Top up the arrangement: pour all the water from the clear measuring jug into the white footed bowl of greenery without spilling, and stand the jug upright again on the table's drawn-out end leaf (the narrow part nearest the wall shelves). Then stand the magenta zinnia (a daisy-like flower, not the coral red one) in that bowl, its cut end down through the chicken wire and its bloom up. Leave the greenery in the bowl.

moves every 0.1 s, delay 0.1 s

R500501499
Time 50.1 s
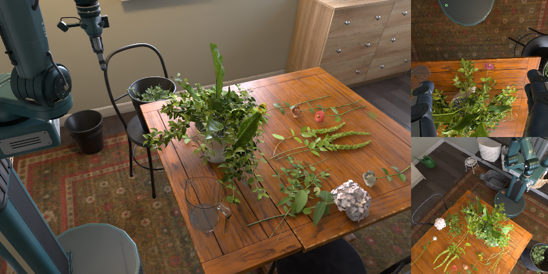C542 R422605455500600500464500593106t500437622i510562623m490562623e408534401

R502504499501502499500
R506509500502504499500t500501500i500499500m500499500
R514517501505508497500t500503501i500498501m500498501
R524526501507513495500t500510503i500493502m500493502
R534533498510518493500t500502501i500498501m500498501
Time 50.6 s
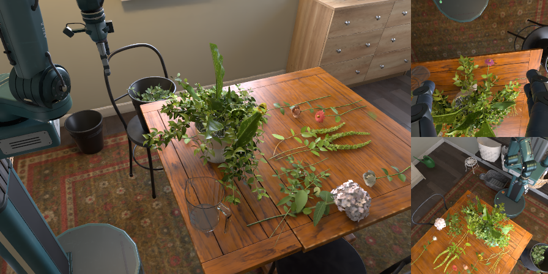C542 R426610456503600504472497596106t500438623i510561624m490561624e408535401

R541538494511521491500t500512503i500491502m500491502
R545538488512522489500t500499498i500500499m500500499
R548536482512522487500t500499497i500499498m500499498
R546531478513520488500t500497497i500501498m500501498
R541527476513518490500t500502499i500498499m500498499
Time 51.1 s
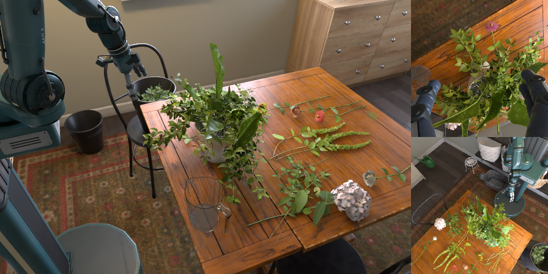C542 R450629451525595518507479598098t500444623i510556624m490556624e412536404

R536524475514516492500t500504500i500497500m500497500
R529521476515513494500t500505500i500496500m500496500
R523519477516512496500i500496500m500496500
R520518478519511499500i500496500m500496500
R519517479523511502500t500502500i500496500m500496500
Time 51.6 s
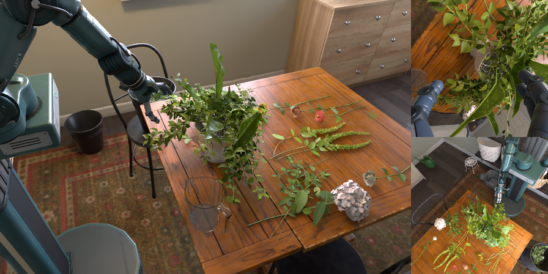C542 R467640439541585534529453584088t500449622i510551624m490551624e415547399

R518515480525510504500t500508500i500496500m500496500e519513479
R516512481526509506500i500496500m500496500e527509479
R514509481526509508500t500509500i500491500m500491500e530511478
R512506481526508510500t500504500i500494500m500494500e526513476
R511503479525507511500t500497500i500499500m500499500
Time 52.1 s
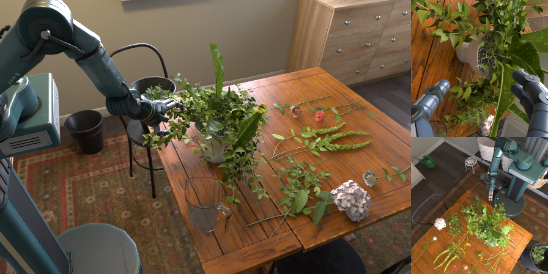C542 R475646429541567562548427548071t500458622i510543624m490543623e426556388

R512502475525507512500t500504500i500496500m500496500
R515502470525508512500t500508500i500491500m500491500
R517503465524508513500t500507500i500495500m500495500
R519503460523509514500t500507500i500494500m500494500
R521503454523509514500t500498500i500497500m500497500
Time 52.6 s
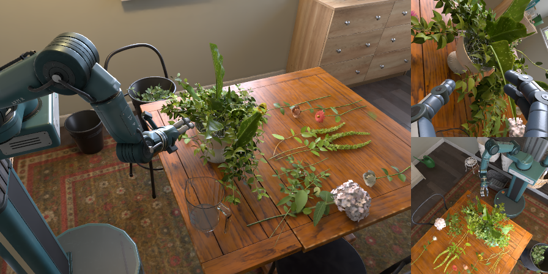C542 R483646414538544581569428506058t500464623i510536624m490536624e438568372

R521504449522510514500t500505500i500490500m500490500
R521505445522510515500i500495500m500495500e500534462
R521504444522510515500t500511500i500490500m500490500e498537465
R520502443521511515500t500505500i500495500m500495500
R519499445522511515500t500505500i500494500m500494500
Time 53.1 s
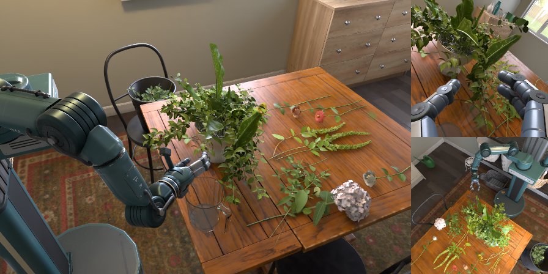C542 R495647385544520587584456468041t500471623i510527624m490527624e442587351

R516496447523510514500t500506499i500495499m500495499
R512493453522508512500t500510497i500493498m500493498
R508491461520506510500t500504500i500497500m500497500
R505491472516505508500t500507498i500494499m500494499
R503492482511504505500t500515495i500488497m500488497
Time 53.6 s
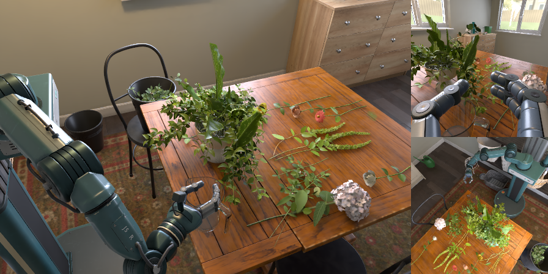C542 R502643360554498584584493446025t500480621i510520623m490520623e438606341

R502495491507502502500t500499500i500501500m500501500
Rt500494502
R500500500i500507502m500507502
hold
hold
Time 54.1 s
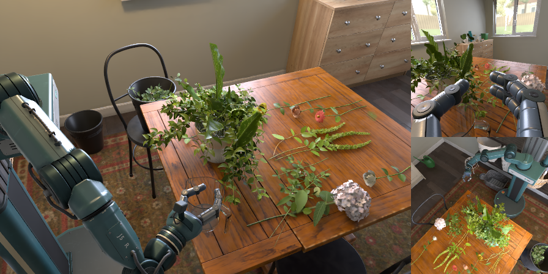C542 R503641356556493582583500444025t500480622i510519623m490519623e437612341

hold
hold
R500502501
hold
R499501501
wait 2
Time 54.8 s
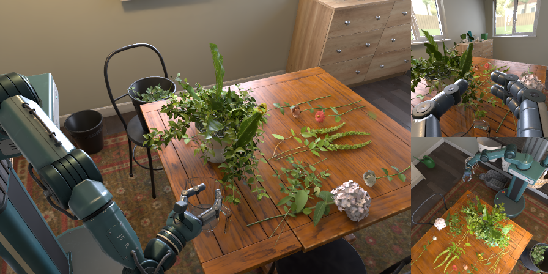C542 R503641357556493582583500444026t500479622i510520623m490520623e437612341

hold
R500504501
R500509501e499507499
R500515500e499511498
R499520499e500516498
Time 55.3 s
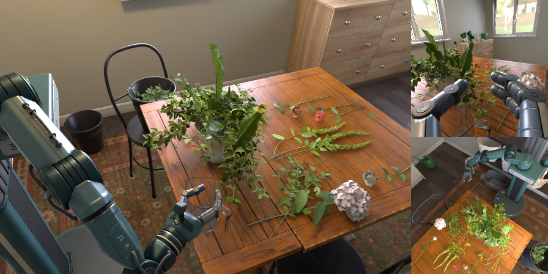C542 R503643357556493582583500444026t500479622i510520623m490520623e436614342

R500524500e500522500
R500529501e499529502
R500529501e500528502
R500526500e500524501
R500523500e500520499
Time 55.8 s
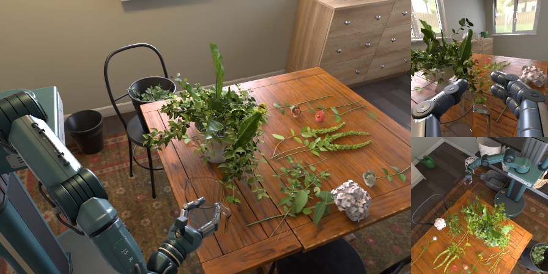C542 R502656357556493582583500444026t500479622i510520623m490520623e436628342

R500523500e500519499
R500524500e500521499
R500524500e500520499
R500524500e500521499
R499525500e500521500
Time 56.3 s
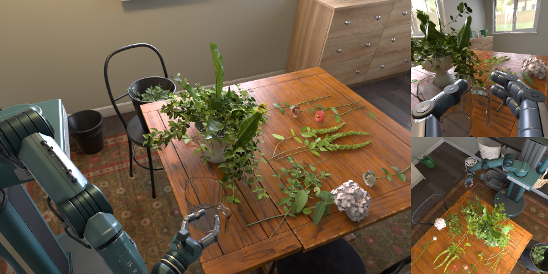C542 R503668357556493582583500444026t500479622i510520623m490520623e436640342

R499523501e500519499
R500522501e500518499
R500522500e500518499
R500523500e501519499
R500521500e501516498
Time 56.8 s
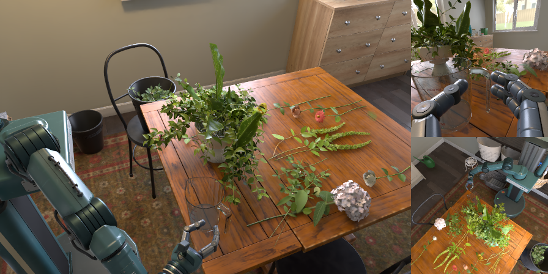C542 R502680357556493582583500444026t500479622i510520623m490520623e436652342

R500517500e501510496
R500511500e501505497
hold
hold
hold
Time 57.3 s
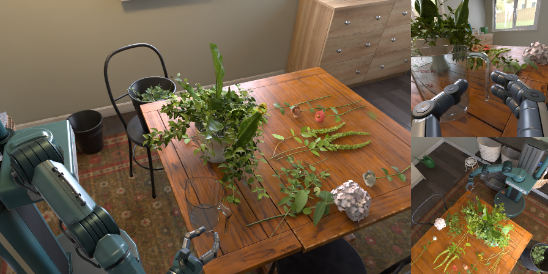C542 R503687357556493582583500444026t500479622i510520623m490520623e436658341

hold
R501502502
R504502503499500500500
R508502506499500501500
R512502509499501501500i500499500m500499500
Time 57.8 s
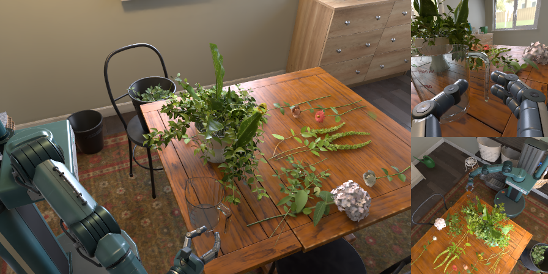C542 R504688357556494582583500444026t500479622i510520623m490520623e437658342

R515502511499501501500i500499500m500499500
R516502512498501501500i500499500m500499500
R516502513i500501500m500501500
R515501513i500501500m500501500
R513501513
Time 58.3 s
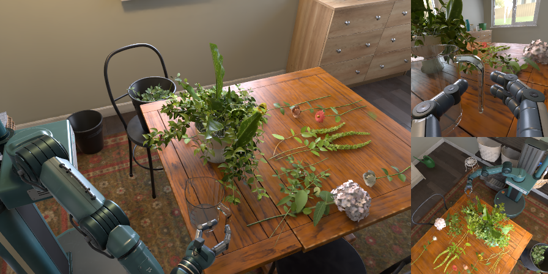C542 R512688364557496582582500443026t500479622i510519623m490519623e441659346

R510501513
R508500511
R506500510
R504501507
R502501504
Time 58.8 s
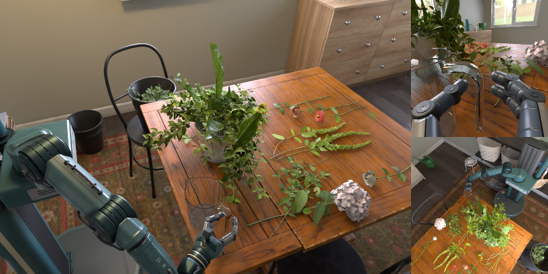C542 R516688370557496582582500443026t500479622i510520623m490520623e444659350

hold
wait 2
Rt500504500i500495500m500495500
hold
Rt500504500i500495500m500495500
Rt500504500i500495500m500495500
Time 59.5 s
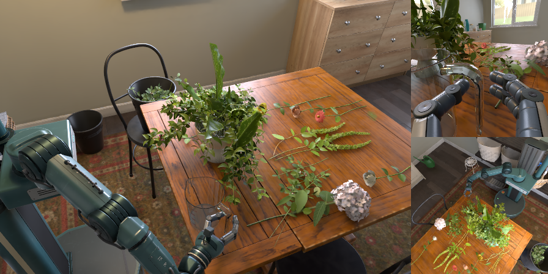C542 R517688370557496582582500443021t500482622i510517623m490517623e445659351

Rt500504500i500495500m500495500
Rt500504500i500495500m500495500
Rt500504500i500495500m500495500
Rt500504500i500495500m500495500
Rt500504500i500494500m500497500
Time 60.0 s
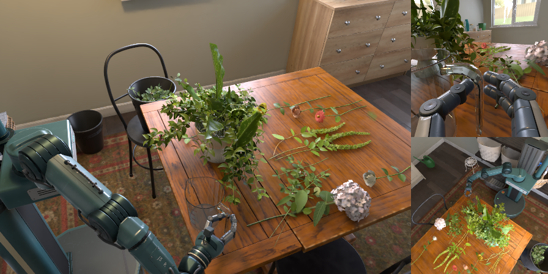C542 R517688370557496582582500442008t500488622i510510623m490510624e445659351

Rt500505498i500495498m500495498
Rt500516491i500487493m500487493
Rt500525484i500479488m500479488
Rt500527482i500478487m500477487
hold
Rm500478488
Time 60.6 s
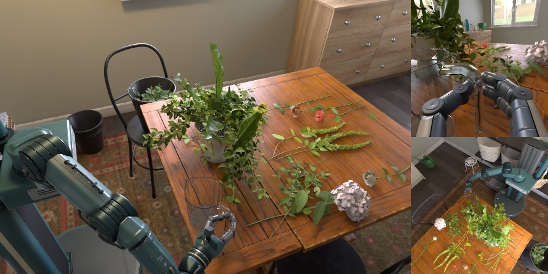C542 R517688370558496582582500442003t500490621i510507623m490508622e445659351

hold
hold
R500500500501500501500
R499499500502500503500
R499496500504500505500
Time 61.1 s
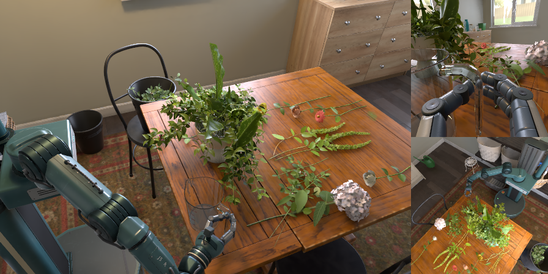C542 R517688370558496582582501442003t500490621i510507622m490508622e445659351

R498494500506500507500
R497489499507503507500
R495484497507506506500t500525484m500476487
R492477495505510504500m500474486
R490473494503513503500
